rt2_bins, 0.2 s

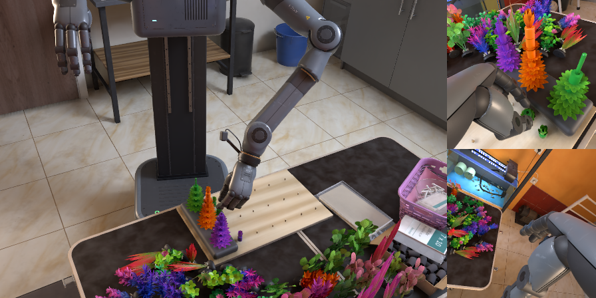R 501 -234 514, 0 0 -100, 100 0 0, 96, tips 17 -13 122, 29 106 123, 6 107 125, -18 107 121. L 514 79 53, -16 -43 -89, -99 9 14, 3, tips 17 -32 123, 25 -60 124, 6 -44 75, -13 -40 66. Camera 1417 -81 929, -79 14 -60, 15 99 3

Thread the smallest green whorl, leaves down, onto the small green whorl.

0 128 128 128 128 128 128 0 128 128 128 128 128 128 128 128 128 128 128 128 128 128 128 128 128 128 240 128 128 128 128 128 128 128 128 128 128 128 128
